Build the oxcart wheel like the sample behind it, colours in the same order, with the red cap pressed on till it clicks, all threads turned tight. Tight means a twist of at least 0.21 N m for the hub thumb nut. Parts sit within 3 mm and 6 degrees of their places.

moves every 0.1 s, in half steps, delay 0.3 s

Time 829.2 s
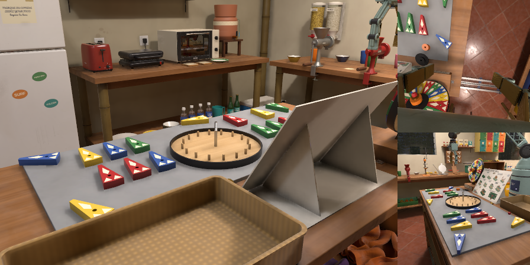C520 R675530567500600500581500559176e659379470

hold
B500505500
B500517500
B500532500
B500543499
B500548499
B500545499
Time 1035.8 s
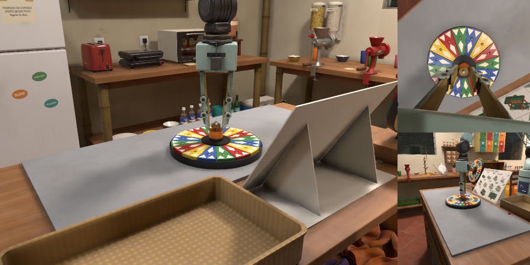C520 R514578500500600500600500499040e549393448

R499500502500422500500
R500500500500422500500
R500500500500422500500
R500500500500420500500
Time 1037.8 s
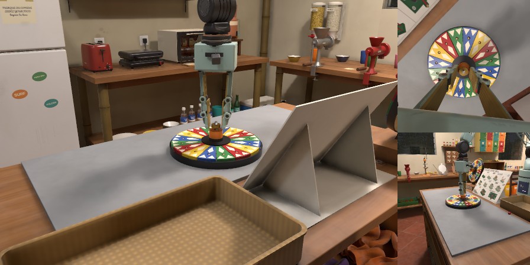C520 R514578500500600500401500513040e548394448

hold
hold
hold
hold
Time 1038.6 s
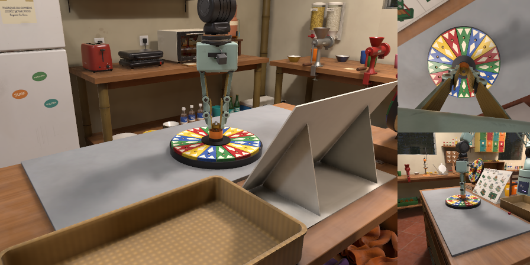C520 R514578500501600500400500498027e548394448

R500500500500580500500
R500500500500580500500
R500500500500578500500
R500500500500578500500
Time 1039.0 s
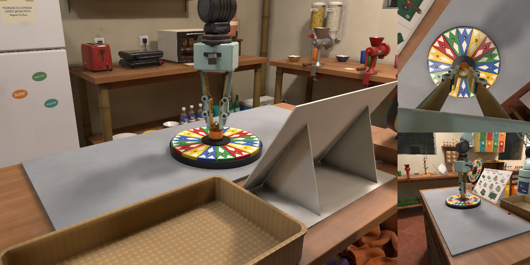C520 R514578500500600500409500540027e548394448

R500500500500580500500
R500500500500580500500
R500500500500578500500
R500500500500578500500
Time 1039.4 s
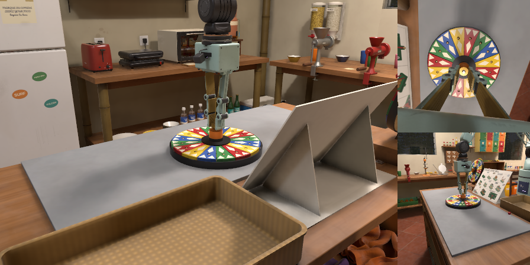C520 R514578500500600500448500585027e548394448

R500500500500578500500
R500500500500580500500
R500500500500580500500
R500500500500578500500
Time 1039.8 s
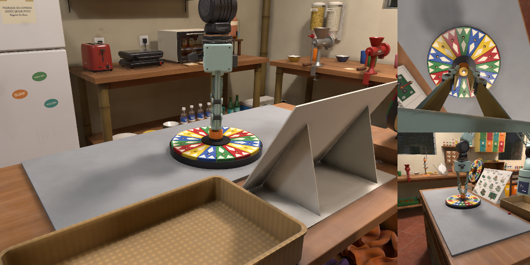C520 R514578500500600500505500600027e549394448

R500500500500578500500
R500500500500580500500
R500500500500578500500
R500500500500578500500
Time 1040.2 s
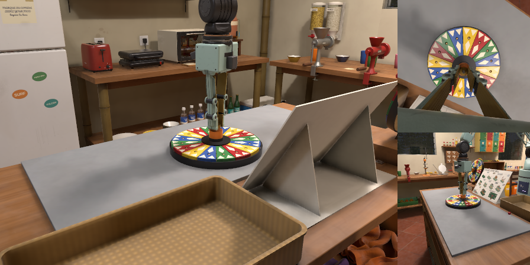C520 R514578500500600500561500579027e549393448

R500500500498580499500
R500500500498580499500
R500500500500578500500
R500500500500578500500
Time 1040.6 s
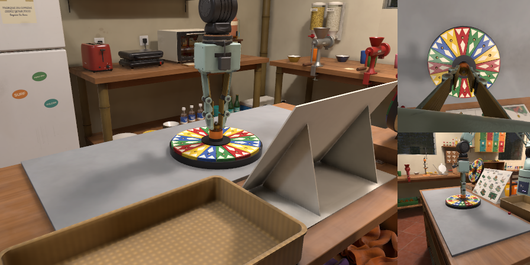C520 R514578500500600500595500530027e549393448

R500500500500580500500
R500500500500578500500
R500500500500578500500
R500500500500578500500
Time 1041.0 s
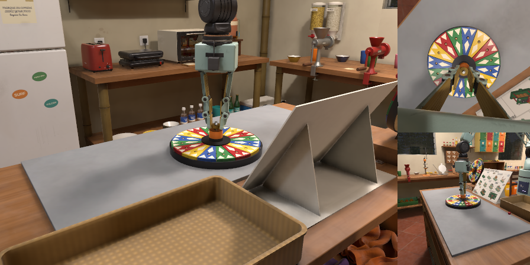C520 R514578500500600500596500471027e549394448

R500500500500580500500
R500500500500580500500
R500500500500578500500
R500500500500578500500
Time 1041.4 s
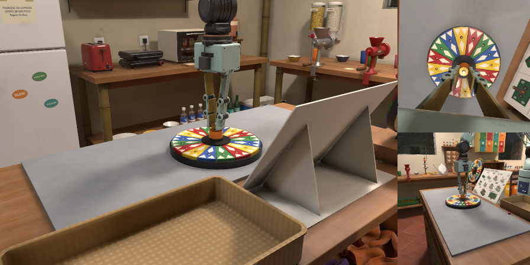C520 R514578500500600500562500422027e548393448

R500500500500578500500
R500500500500580500500
R500500500500580500500
R500500500500578500500
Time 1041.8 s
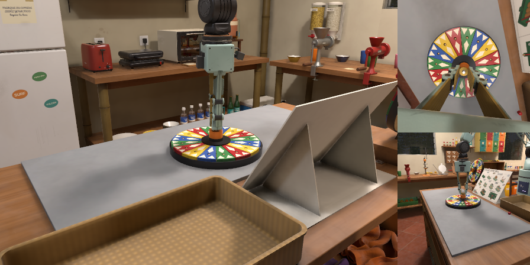C520 R514578500500600500507500400027e548393448

R500500500500574500500
R500500500500548500500
R500500500500518500500
hold
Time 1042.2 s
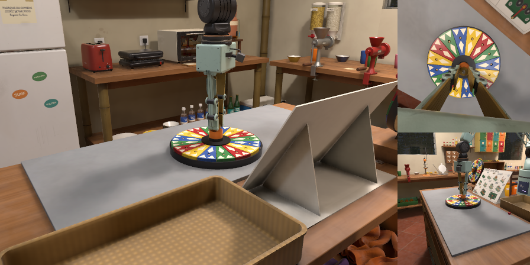C520 R514579500500600500449500414027e548394448

hold
R500500500500500500513
hold
hold
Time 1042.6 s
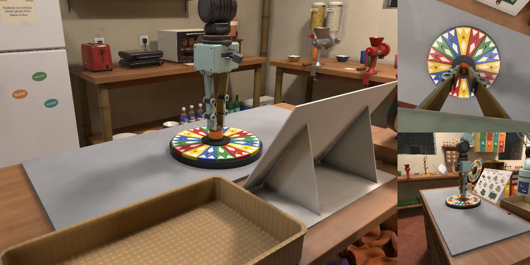C520 R514579500500600500431500427027e548394448

hold
hold
hold
R500500500500484500500
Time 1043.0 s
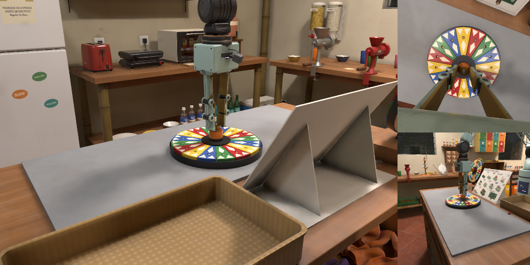C520 R514579500500600500431500427040e548394448

R500500500500454500500
R500500500500430500500
R500500500500422500500
R500500500500420500500
R500500500500420500500
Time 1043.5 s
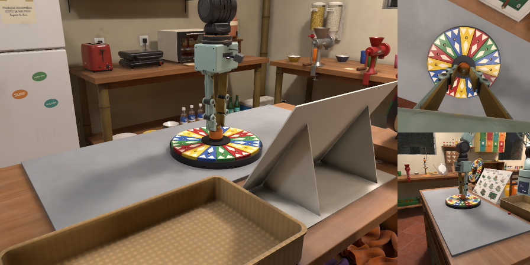C520 R514579500500600500444500417040e548394448

R500500500500422500500
R500500500500422500500
R500500500500422500500
R500498500500422500500
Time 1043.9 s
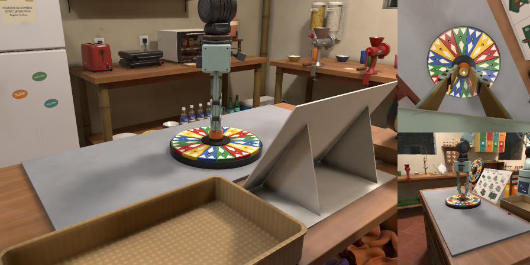C520 R514579500500600500501500400040e548394448

R500498500500422500500
R500500500500420500500
R500502500500420500500
R500500500500422500500
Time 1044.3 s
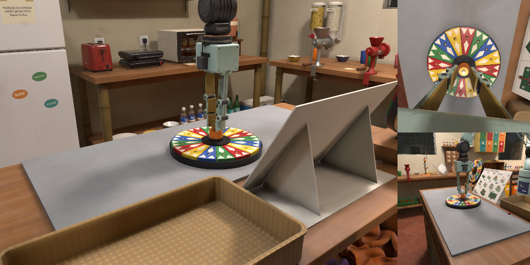C520 R514578500500600500557500418040e548393448

R500500500500422500500
R500500500500420500500
R500500500500422500500
R500500500500422500500
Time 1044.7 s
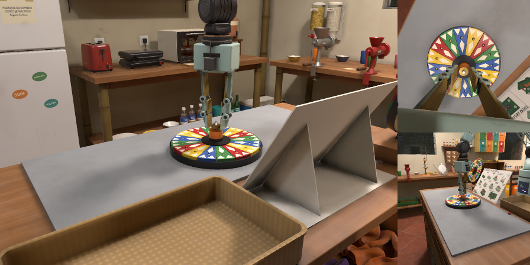C520 R514578500500600500594500465040e548393448

R499500502500422500500
R499500502500420500500
R500500500500420500500
R501500498500422500500
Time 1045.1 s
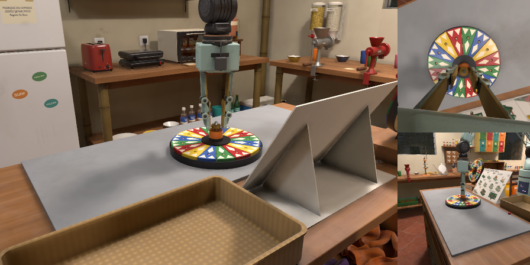C520 R514578500500600500597500524040e549393448

R500500500501422498500
R500500500500420500500
R500500500500422500500
R502500501500422500500
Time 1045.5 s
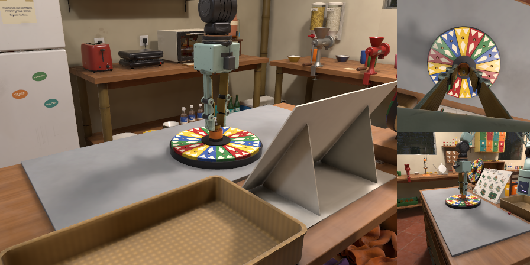C520 R514578500500600500566501575040e549394448

R501500498500422500500
R500500500500422500500
R500500500500422500500
R500500500500420500500
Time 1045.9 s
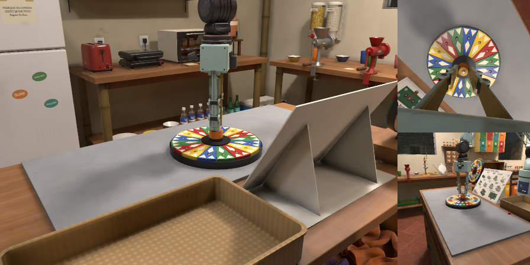C520 R514578500500600500511500599040e548394448

R500500500500420500500
R500500500500422500500
R500500500500422500500
R500500500500422500500
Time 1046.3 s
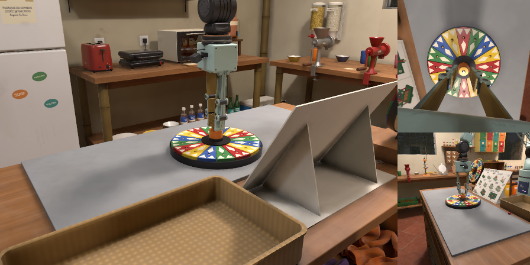C520 R514578500500600500453500588040e548394448

R500500500500422500500
R500500500500420500500
R500500500500426500500
R500500500500454500500
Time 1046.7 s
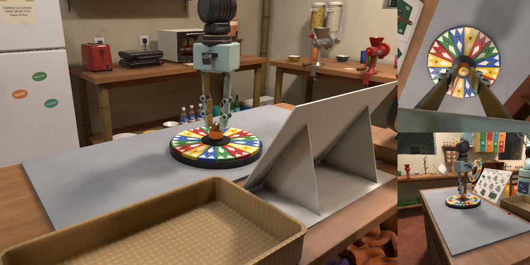C520 R514578500500600500411500546040e548394448

R500500500500486500474
hold
hold
hold
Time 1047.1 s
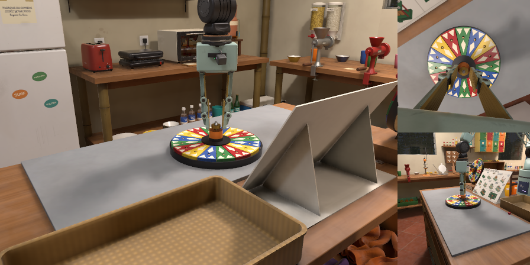C520 R514578500500600500400500498040e548394448

hold
hold
R500500500500504500500
R500500500500532500500
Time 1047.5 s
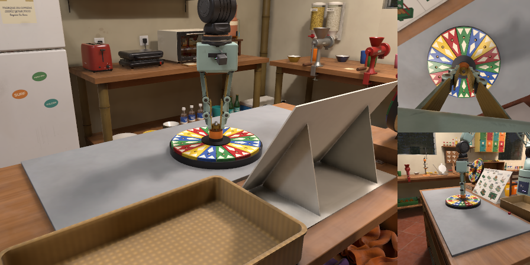C520 R514578500500600500400500497027e548394448

R500500500500564500500
R500500500500578500500
R500500500500580500500
R500500500500580500500
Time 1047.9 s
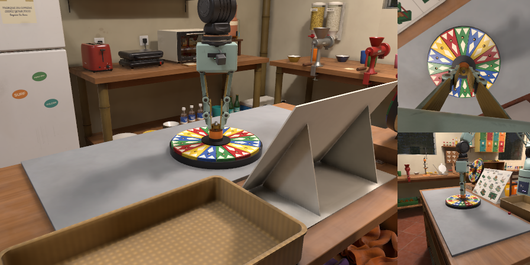C520 R514578500500600500400500508027e548394448

R500500500500578500500
R500500500500578500500
R500500500500578500500
R500500500500578500500
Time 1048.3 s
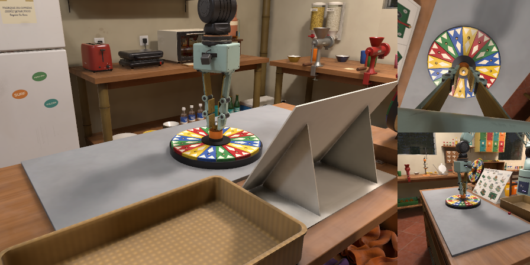C520 R514579500500600500422500563027e548394448

R500500500500580500500
R500500500500580500500
R498500499500578500500
R500500500500578500500
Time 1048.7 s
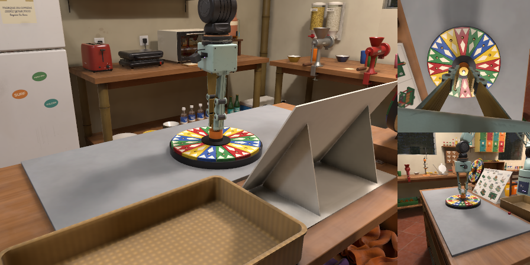C520 R514579500500600500471500596027e548394448

R500500500500580500500
R500500500500580500500
R500500500500578500500
R500500500500578500500
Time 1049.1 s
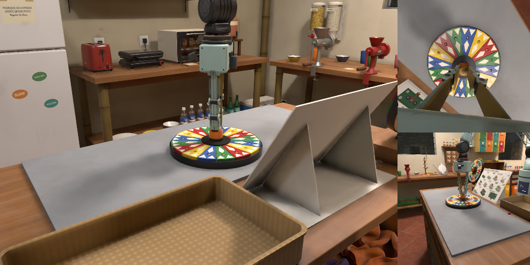C520 R514579500500600500530500595027e548394448

R499500502500580500500
R499500502500580500500
R499500502500578500500
R499500502500578500500
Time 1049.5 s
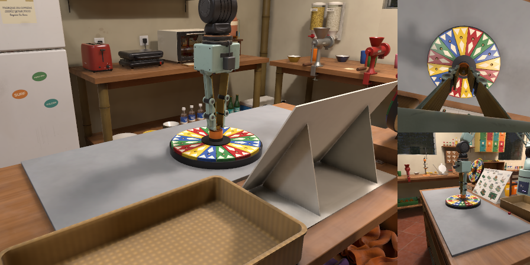C520 R514579500500600500579500561027e548394448

R499500502500578500500
R499500502500578500500
R499500502500580500500
R500500500500580500500
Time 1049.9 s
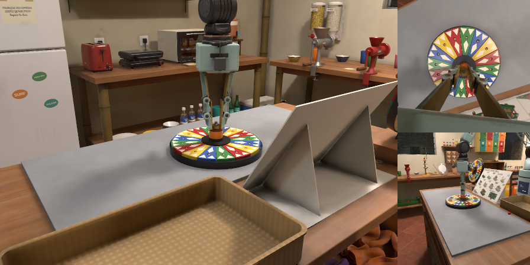C520 R514579500500600500600500505027e548394448

R500500500500578500500
R500500500500578500500
R500500500500578500500
R500500500500580500500
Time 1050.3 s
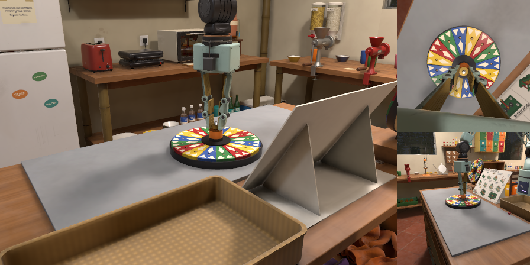C520 R514579500500600500585500447027e548394448

R500500500500580500500
R500500500500578500500
R500500500500578500500
R500500500500580500500
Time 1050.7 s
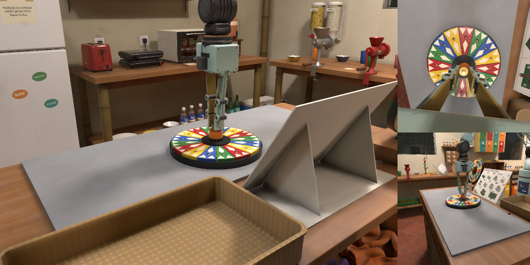C520 R514579500500600500540500408027e548394448

R500500500500580500500
R500500500500578500500
R500500500500578500500
R500500500500558500500
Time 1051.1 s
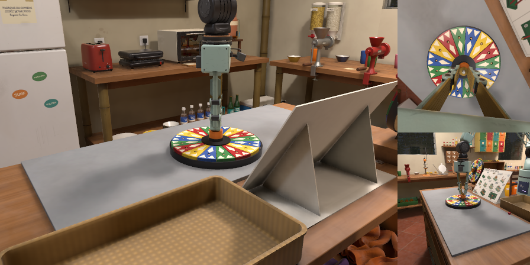C520 R514579500500600500481500402027e548394448

R500500500500526500500
hold
hold
R500500500500500500513
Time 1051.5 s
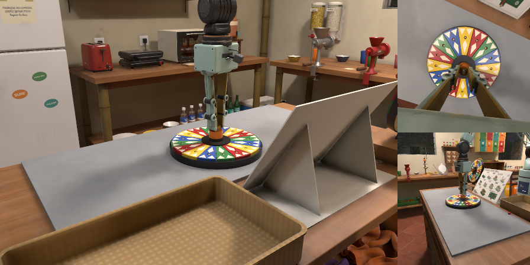C520 R514579500500600500433500426027e548394448

hold
hold
hold
hold
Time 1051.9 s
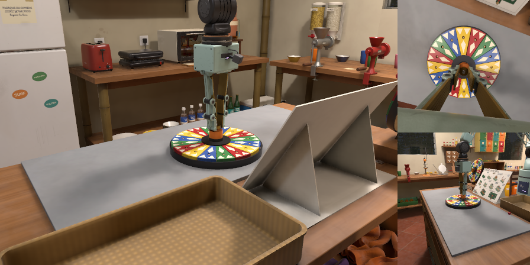C520 R514579500500600500431500428027e548394448

hold
R500500500500492500500
R500500500500462500500
R500500500500434500500
R500500500500422500500
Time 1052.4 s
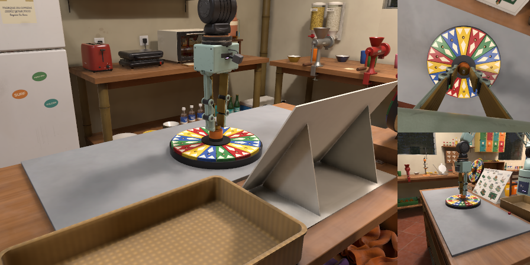C520 R514579500500600500431500428040e548394448

R500500500500422500500
R500500500500422500500
R500500500500420500500
R500500500500420500500
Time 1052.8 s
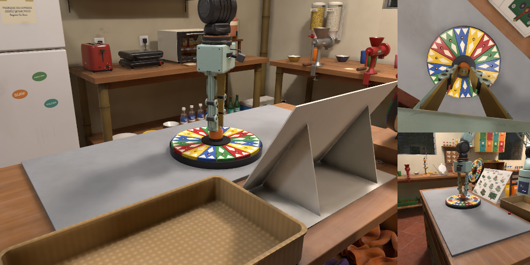C520 R514579500500600500467500406040e548394448

R500500500500422500500
R500500500500422500500
R500500500500422500500
R500500500500422500500
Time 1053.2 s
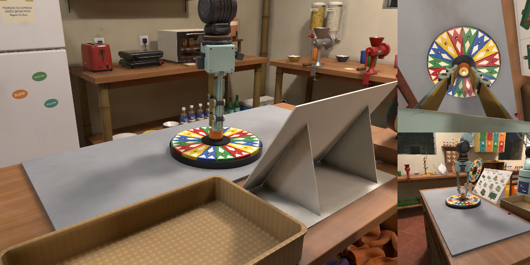C520 R514579500500600500526500404040e548394448

R500500500500422500500
R500500500500422500500
R500500500500420500500
R500500500500420500500
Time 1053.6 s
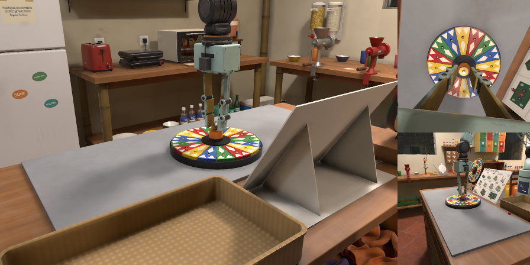C520 R514579500500600500576500435040e548394448

R500500500500422500500
R500500500500422500500
R500500500500422500500
R500500500501420498500
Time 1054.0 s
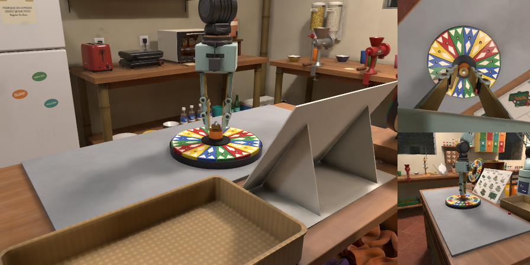C520 R514579500500600500600500490040e548394448

R502500501501420498500
R500500500500422500500
R500500500500422500500
R500500500500422500500
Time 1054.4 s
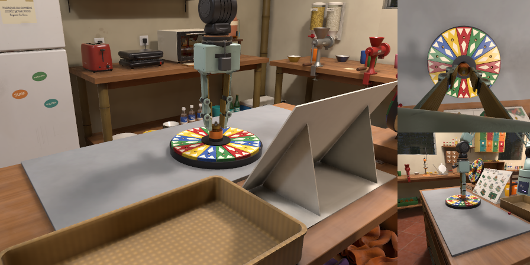C520 R514579500500600500587500549040e548394448

R500500500500422500500
R500500500500422500500
R500500500500422500500
R500500500500420500500
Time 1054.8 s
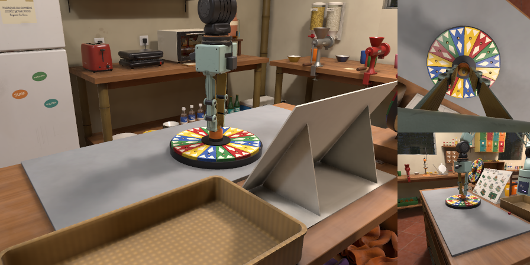C520 R514579500500600500545500590040e548394448

R500500500500420500500
R500500500500422500500
R500500500500422500500
R500500500500422500500
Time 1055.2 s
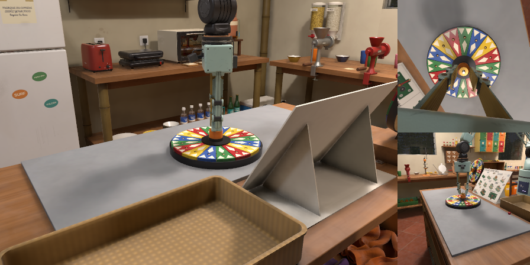C520 R514579500500600500486500599040e548394448

R500500500500422500500
R500500500500422500500
R500500500500422500500
R500500500500422500500
